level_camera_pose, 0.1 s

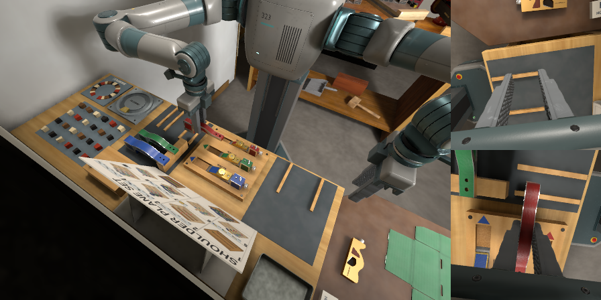R -74 548 491, 0 100 0, 53 0 85, 19. L 363 480 223, 0 100 0, -53 0 -85, 40. Base. Camera 649, 3 81 58, 100 -3 0
R482637373500600500553500585019 L591620306500600500447500415040 B500500500

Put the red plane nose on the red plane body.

R497636371500600500553500585000
